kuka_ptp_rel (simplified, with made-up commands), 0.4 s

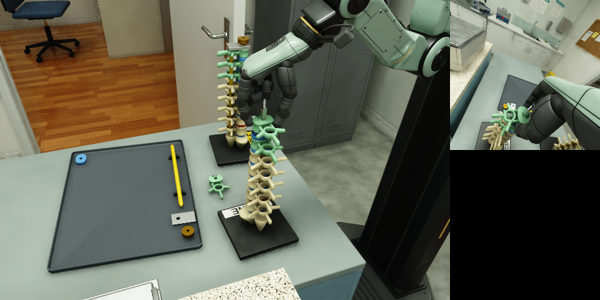R joints -14 -6 131 -16 -92 36, 500 68 310, 5 13 -99, 91 -42 -1, 20, tips 20 29 149, 20 82 150, 9 54 76, -14 52 67. Torso joints 840. Base. Camera 766 610 686, -26 -75 -60, -95 32 0

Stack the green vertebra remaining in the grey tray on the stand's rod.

PTP_REL {A1 0.01, A2 -0.53, A3 -0.72, A4 0.01, A5 1.22, A6 0.35}
GRIP(4.6)
